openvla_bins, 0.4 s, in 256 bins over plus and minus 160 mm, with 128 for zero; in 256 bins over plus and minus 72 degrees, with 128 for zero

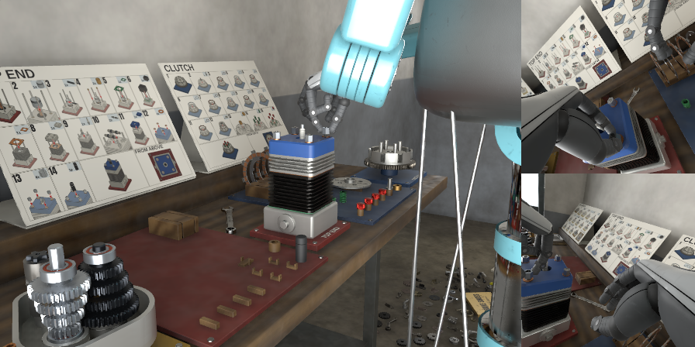R 135 -133 1096, -13 95 -27, -98 -16 -9, 21, tips 15 29 125, 21 65 125, 4 65 125. L 128 -92 948, 2 97 23, 97 4 -25, 1, tips 15 -36 123, 16 -59 124, 7 -45 63. Base. Camera 340, -1 -97 -23

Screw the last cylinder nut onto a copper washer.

128 128 128 128 128 128 55 128 128 128 128 128 128 128 128 128 127 128 128 130 200 146 0 128 128 128 128 128 128 128 128 128 128 128 128
